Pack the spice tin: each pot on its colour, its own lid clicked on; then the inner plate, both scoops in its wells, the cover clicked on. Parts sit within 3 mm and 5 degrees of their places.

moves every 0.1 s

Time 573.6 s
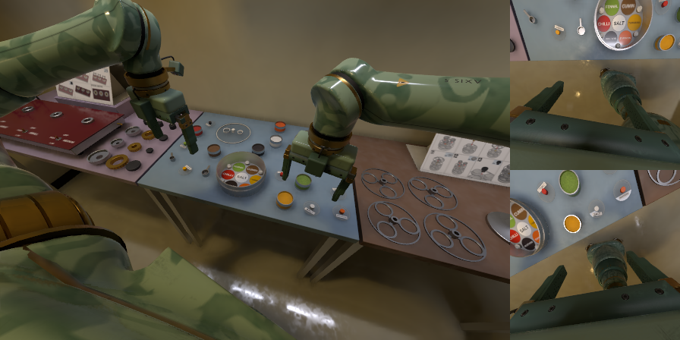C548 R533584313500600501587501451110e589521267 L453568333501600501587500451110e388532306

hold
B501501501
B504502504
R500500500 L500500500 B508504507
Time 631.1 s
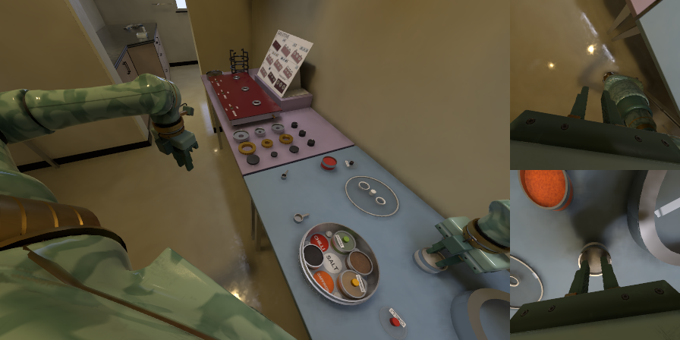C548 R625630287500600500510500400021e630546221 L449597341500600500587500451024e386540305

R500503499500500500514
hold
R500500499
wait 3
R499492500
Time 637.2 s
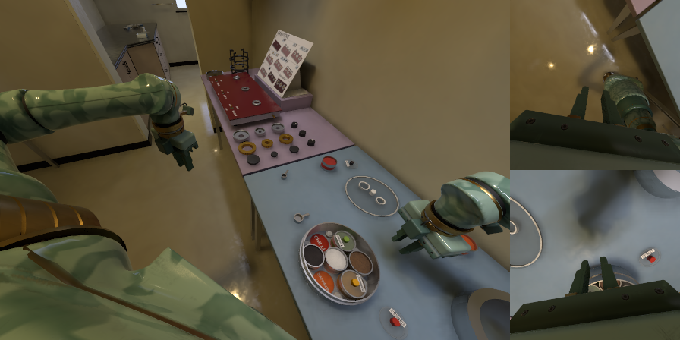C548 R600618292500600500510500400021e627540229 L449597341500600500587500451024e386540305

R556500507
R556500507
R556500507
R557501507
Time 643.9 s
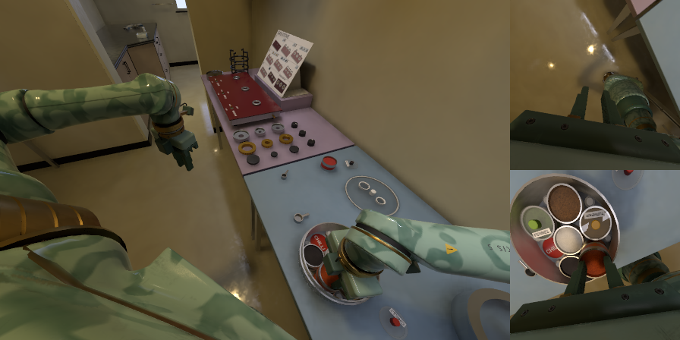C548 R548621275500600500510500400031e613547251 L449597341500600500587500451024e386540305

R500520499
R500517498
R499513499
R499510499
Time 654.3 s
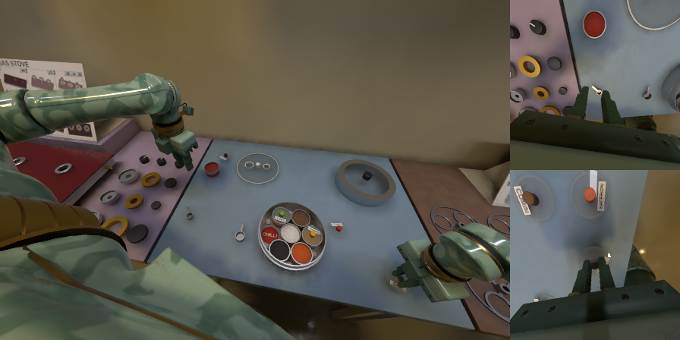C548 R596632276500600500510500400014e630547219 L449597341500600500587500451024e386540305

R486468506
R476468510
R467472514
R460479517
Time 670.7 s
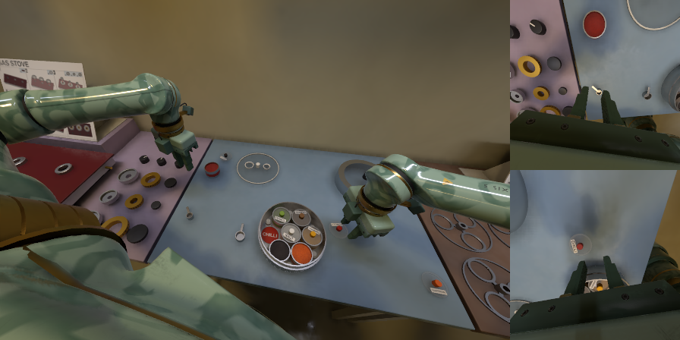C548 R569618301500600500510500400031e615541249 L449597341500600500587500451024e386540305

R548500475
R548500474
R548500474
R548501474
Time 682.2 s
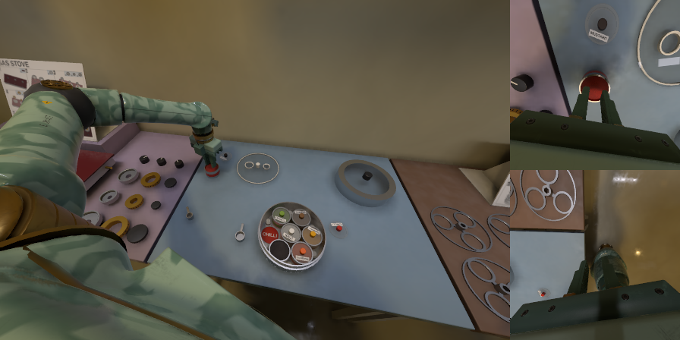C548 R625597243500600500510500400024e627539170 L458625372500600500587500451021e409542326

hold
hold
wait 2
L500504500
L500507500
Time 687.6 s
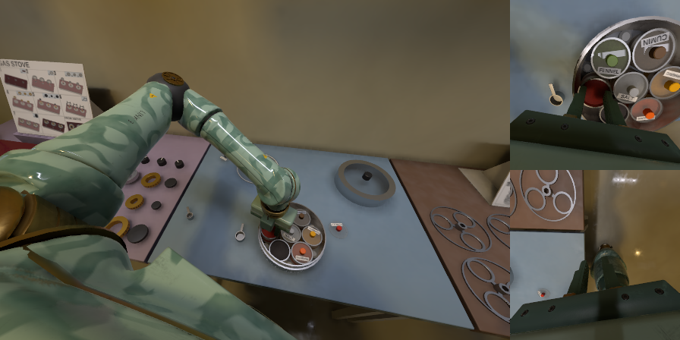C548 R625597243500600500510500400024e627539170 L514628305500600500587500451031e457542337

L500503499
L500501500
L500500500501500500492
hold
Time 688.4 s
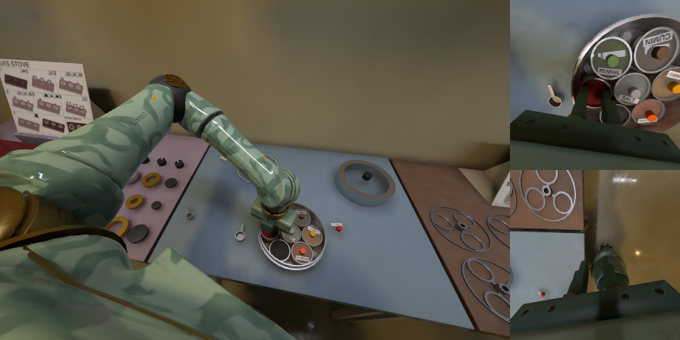C548 R625597243500600500510500400024e627539170 L514629305500600500587500451023e457542337

hold
hold
L500488500
L502478500500500500508
L512473501
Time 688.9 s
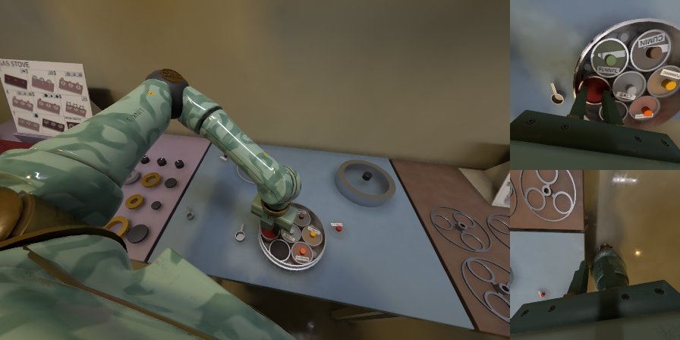C548 R625597243500600500510500400024e627539170 L514625305500600500587500451031e457539337

L525474502
L539483504
L550493505
L555499506
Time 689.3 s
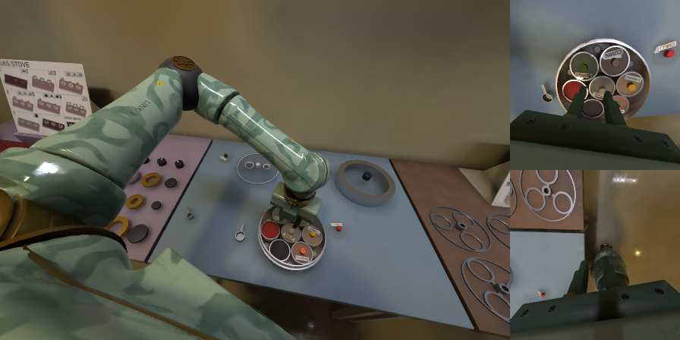C548 R625597243500600500510500400024e627539170 L529618306500600500587501451031e469535335

L555501506
L555502506
L554504506
L553507506
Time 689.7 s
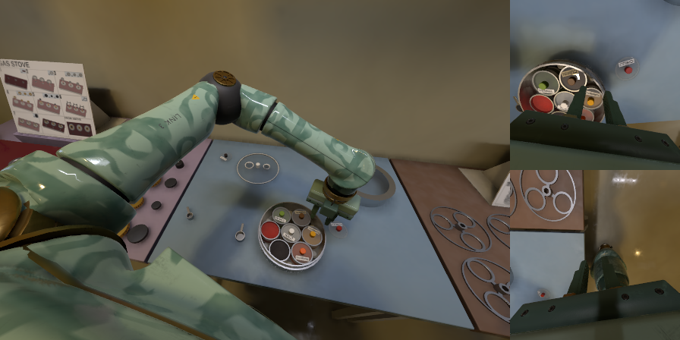C548 R625597243500600500510500400024e627539170 L552619309499600500587501451031e487539327

L551513505
L541520504
L529524503
L515521502
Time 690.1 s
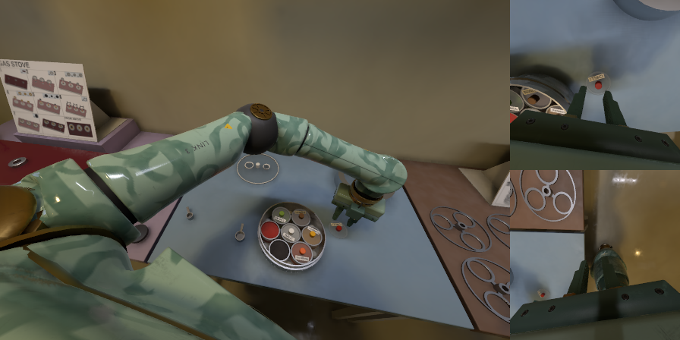C548 R625597243500600500510500400024e627539170 L570626311499600499587500451031e501549317

L505515502
L501509501
L500504501
L500502500500500500500
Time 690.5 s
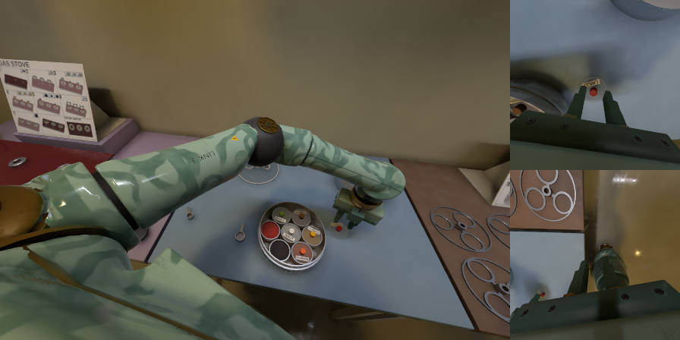C548 R625597243500600500510500400024e627539170 L572630311500600500587500451031e503552314

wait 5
L499499500
hold
L499500500
L499500500
hold
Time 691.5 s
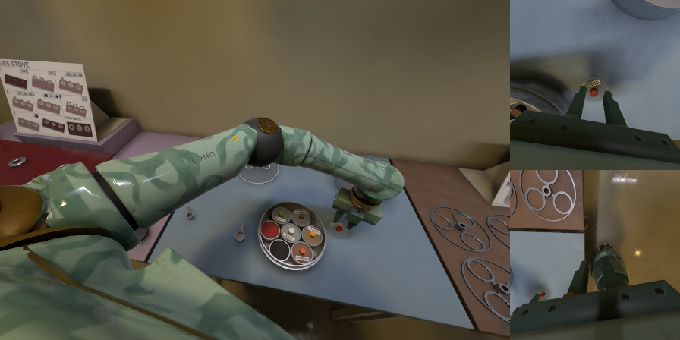C548 R625597243500600500510500400024e627539170 L572630311500600500587500451031e503552315

hold
L499498498
L498496496
L496497495
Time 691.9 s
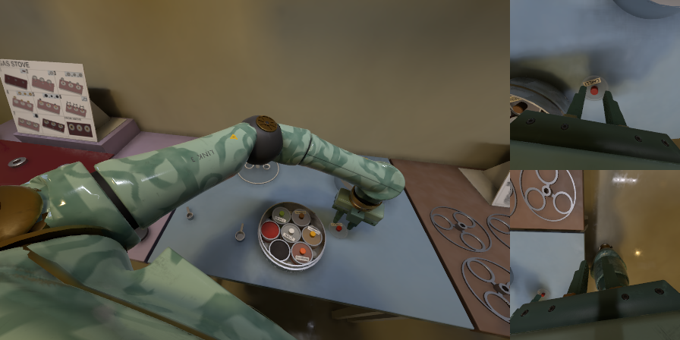C548 R625597243500600500510500400024e627539170 L571630310500600500587500451031e503552315

L496500495
L498502497
hold
hold
L499500500
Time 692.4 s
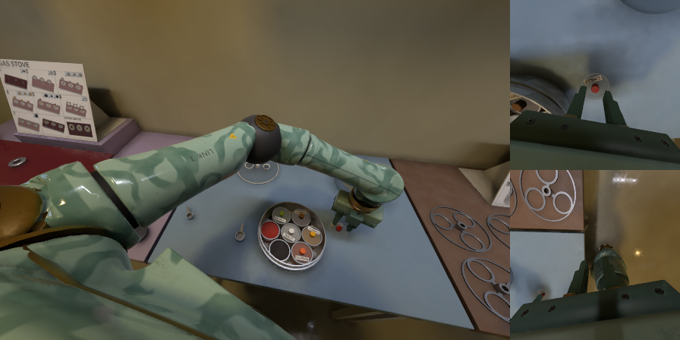C548 R625597243500600500510500400024e627539170 L570630309500600500587500451031e502552316

hold
hold
L500504499
L500509499
L499513500
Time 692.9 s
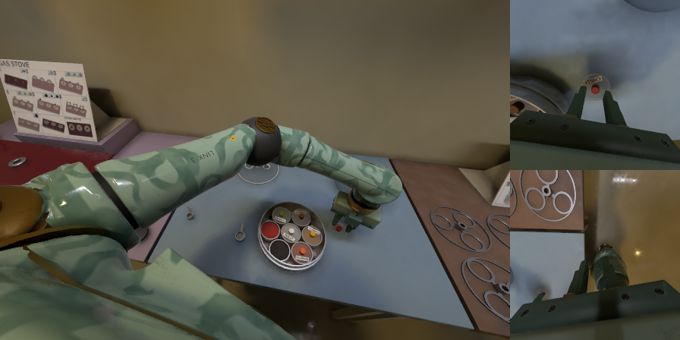C548 R625597243500600500510500400024e627539170 L570632309500600500587500451031e502553315

L499513500
L500509500
L500505499
hold
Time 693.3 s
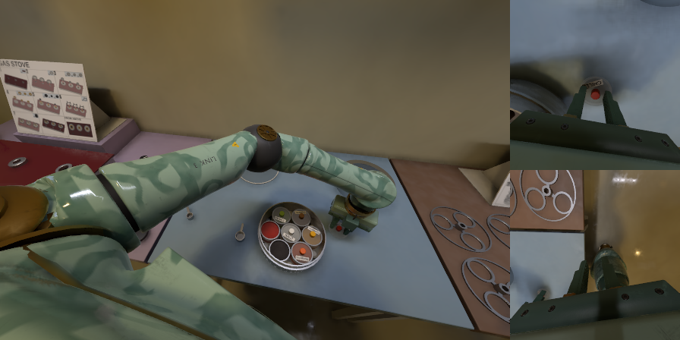C548 R625597243500600500510500400024e627539170 L570637309500600500587500451031e503556314

hold
L499500500500500500468
hold
hold
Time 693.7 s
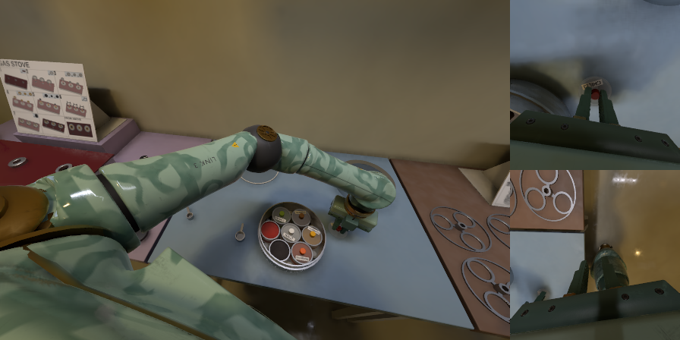C548 R625597243500600500510500400024e627539170 L570637309500600500587500451014e502556314

L500500500
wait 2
L500492500
L500483500
L497472500
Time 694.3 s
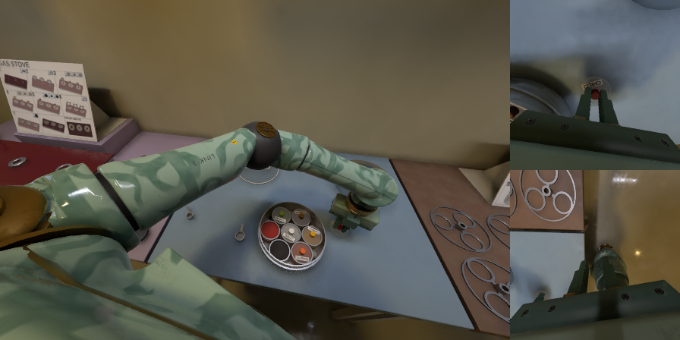C548 R625597243500600500510500400024e627539170 L570633309500600500587500451014e502554315

L492465499500500500500
L479462498
L465465496500500500500
L453477496e462471527
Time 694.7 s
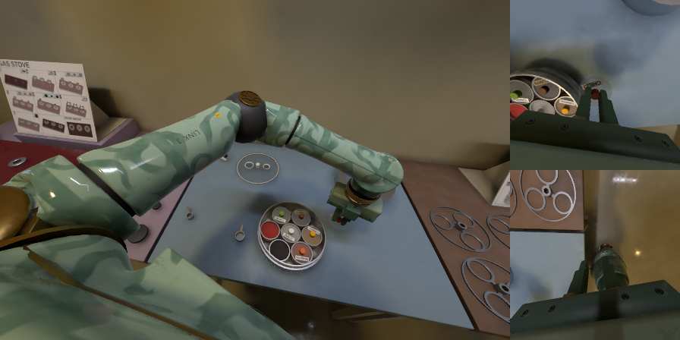C548 R625597243500600500510500400024e627539170 L562619308501600501587500451014e494542323

L445490496e461480524
L443498495e458485521
L443500495
L441501495
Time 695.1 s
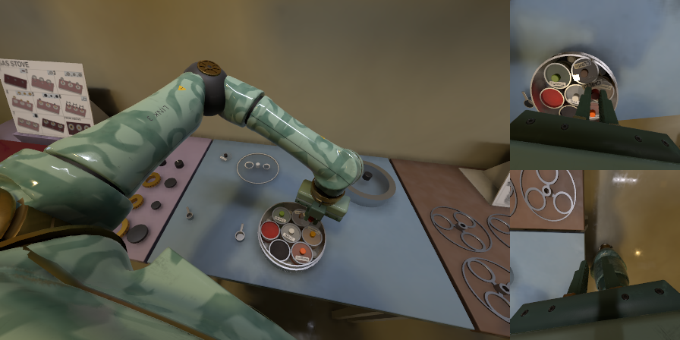C548 R625597243500600500510500400024e627539170 L539616307501600501587500451014e476535332

L443502495
L449503495
L459504496
L473505497
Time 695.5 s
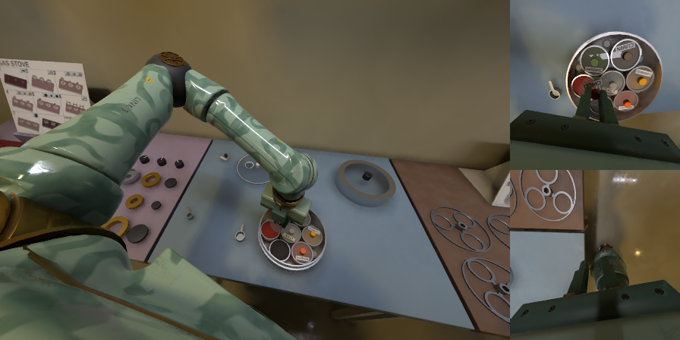C548 R625597243500600500510500400024e627539170 L518617305501600501587500451014e460533336

L484505498
L492504499
L497503500
hold
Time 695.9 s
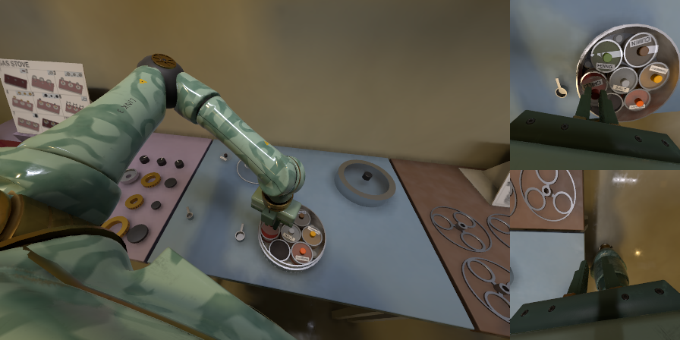C548 R625597243500600500510500400024e627539170 L514619304500600500587500451014e456534337

hold
hold
L499502500
L499505500
L499509500
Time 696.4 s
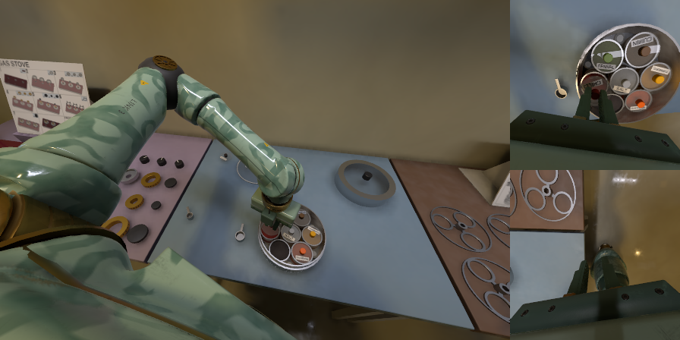C548 R625597243500600500510500400024e627539170 L514620304500600500587500451014e457535337

L499512500
L498512500
L498511500
L499511500
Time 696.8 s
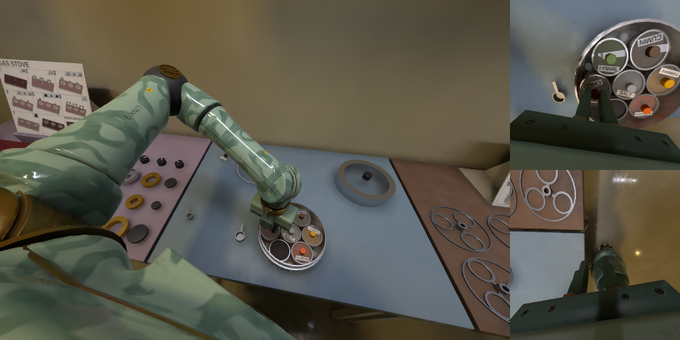C548 R625597243500600500510500400024e627539170 L513625304500600500587500451014e457539337

L499510500
L499509499
L499512500
L499512500
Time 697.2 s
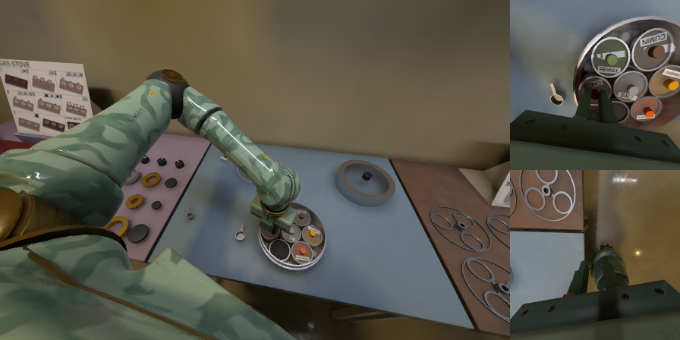C547 R625597243500600500510500400024e627539171 L514627305500600501587500451014e457540337

hold
L499506500
L499500500
L499495500
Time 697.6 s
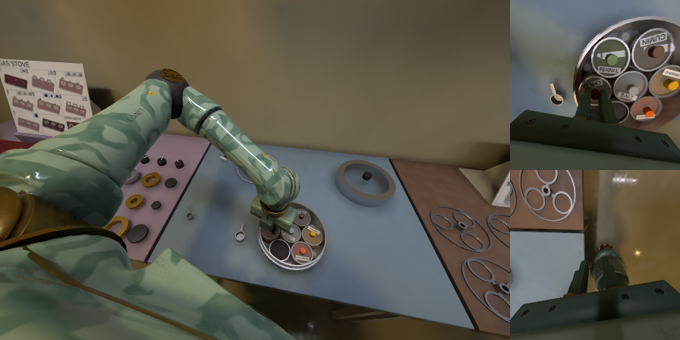C548 R625597243500600500510500400024e627539170 L513627305500600500587500451014e457540337

L500491500500500500500
L500491499
hold
R500500500 L500498500
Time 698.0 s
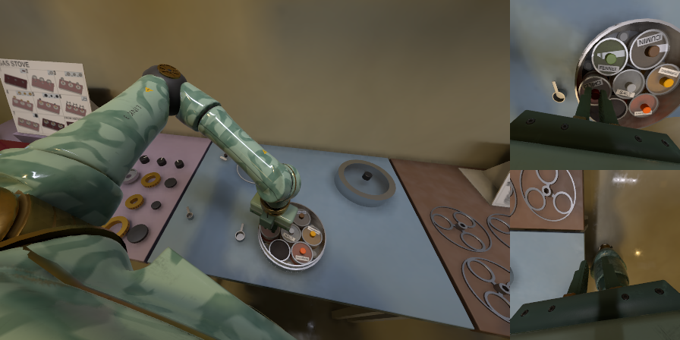C548 R625597243500600500510500400024e627539170 L513624304500600500587500451014e456538337

hold
hold
hold
L500505500
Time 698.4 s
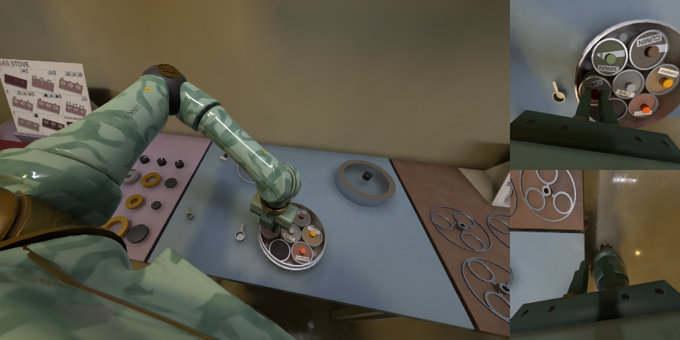C548 R625597243500600500510500400024e627539170 L513625305500600500587500451014e456538337

L501510500
L500508500
L500503500500500500510
hold
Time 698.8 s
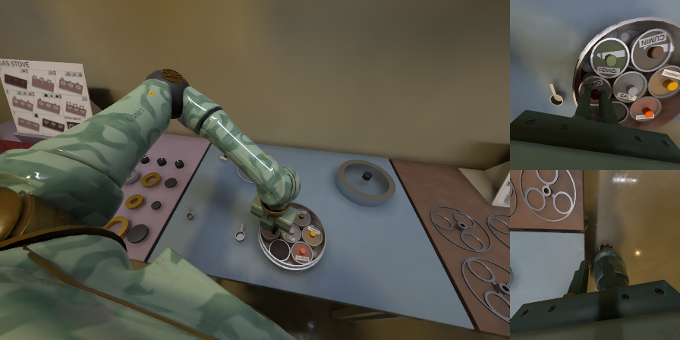C548 R625597243500600500510500400024e627539170 L514627305500600500587500451025e457540337

hold
L499501500
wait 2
L499491500
L498480502500500500507
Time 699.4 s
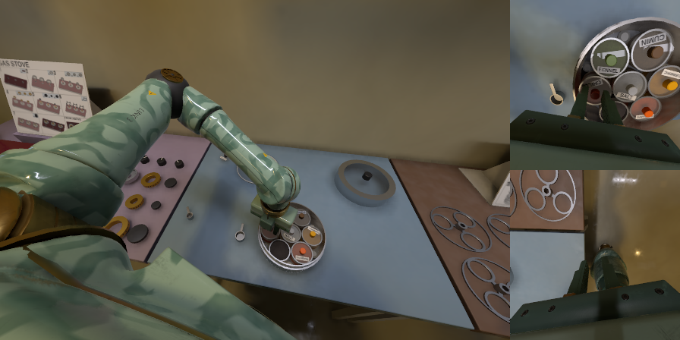C548 R625597243500600500510500400024e627539170 L514627305500600500587500451024e457539337

L494476513
L487480526
L481488538
L477496545500500501500
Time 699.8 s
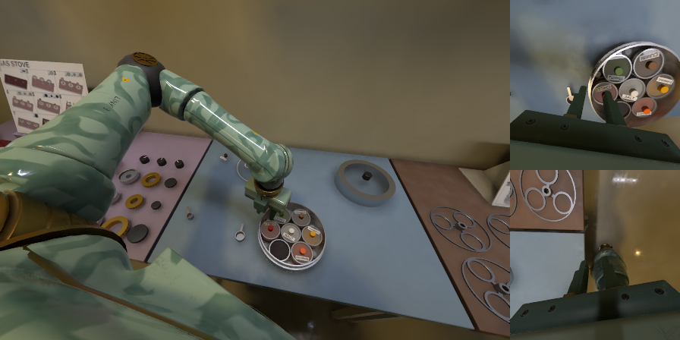C548 R625597243500600500510500400024e627539170 L510618312501600500587499451031e446533337

L476500547
L476500547
L476500547
L476500547
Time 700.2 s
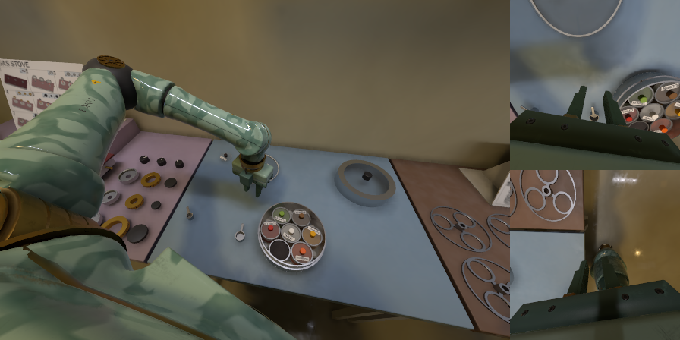C548 R625597243500600500510500400024e627539170 L500618332500600500587500451031e432535335

L476500547
L476500546500500501500
L477500546
L477500547
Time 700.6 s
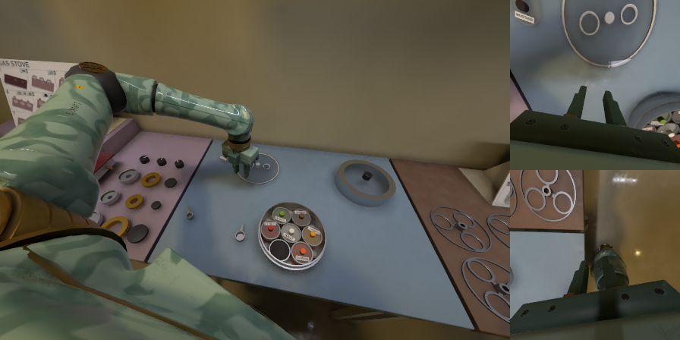C548 R625597243500600500510500400024e627539170 L489618355500600500587500451031e425537333

L477500547
L476501547
L477502547
L477505546
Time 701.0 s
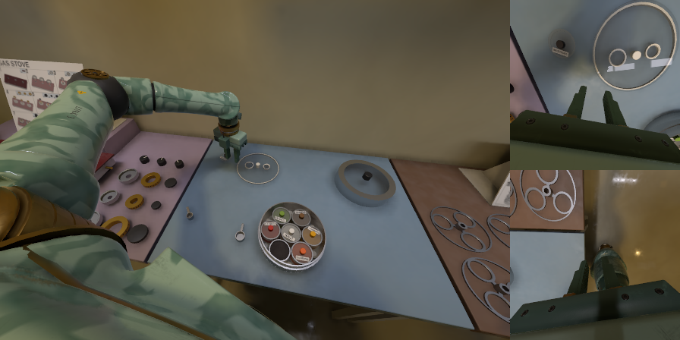C548 R625597243500600500510500400024e627539170 L479618375500600500587500451031e425540333

L478508546500500500500
L478512544
L482518536
L487522527
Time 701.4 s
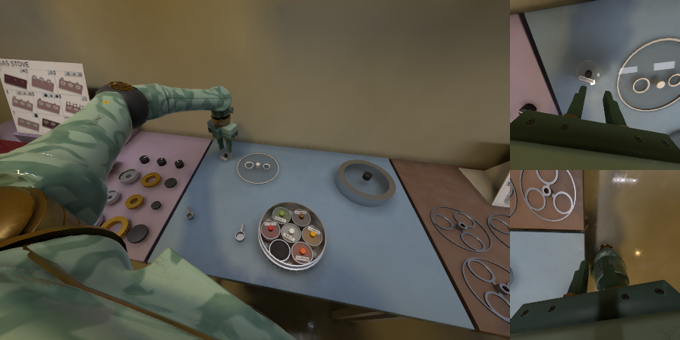C548 R625597243500600500510500400024e627539170 L471622392500600499587499451031e433547335

L494519515
L498514506
L501508502
hold
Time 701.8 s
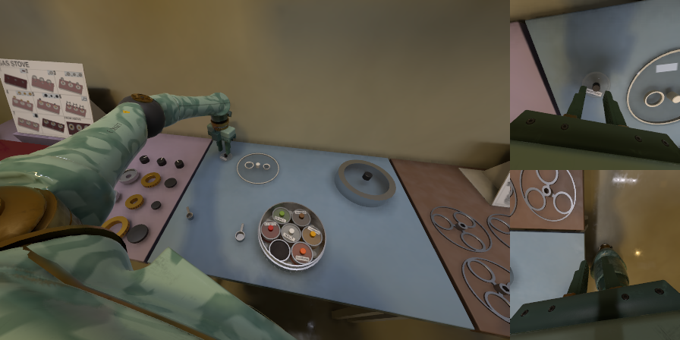C548 R625597243500600500510500400024e627539170 L468630397500600499587499451031e438552336

L500501500
hold
hold
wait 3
L501499500
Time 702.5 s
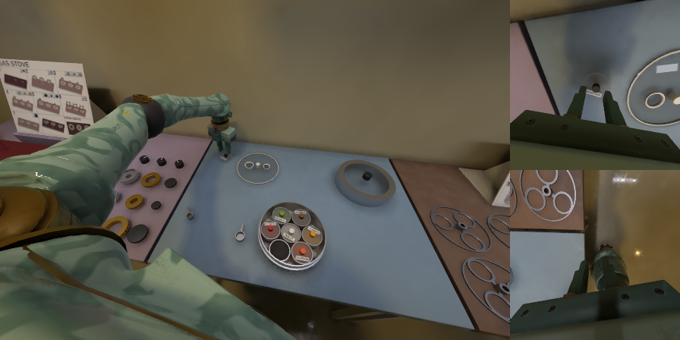C548 R625597243500600500510500400024e627539170 L468630397500600500587500451031e438552336

hold
hold
hold
L501504500
L502509500
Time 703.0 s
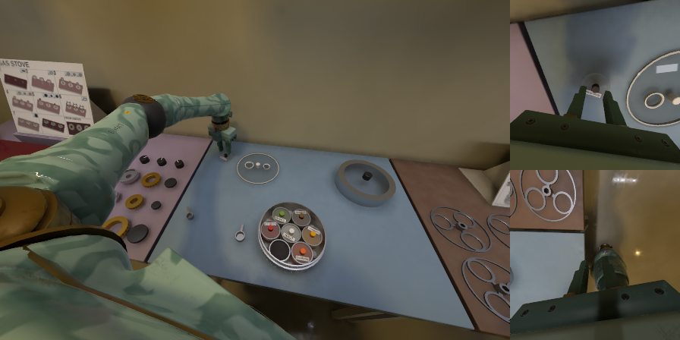C548 R625597243500600500510500400024e627539170 L469631398500600500587500451031e439552336

L502513499
L500513500
L499509500
L500505500
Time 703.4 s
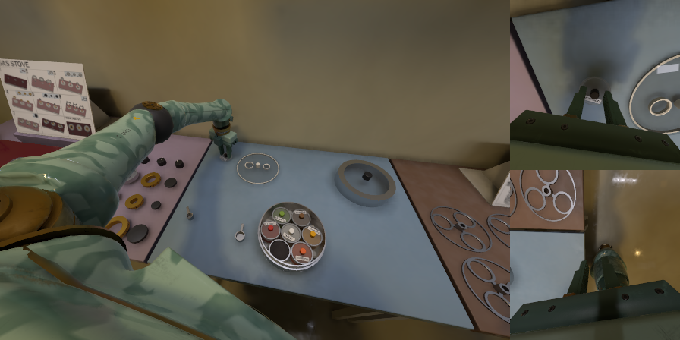C548 R625597243500600500510500400024e627539170 L469636398500600500587500451031e442556335

hold
hold
hold
L499500500500500500468
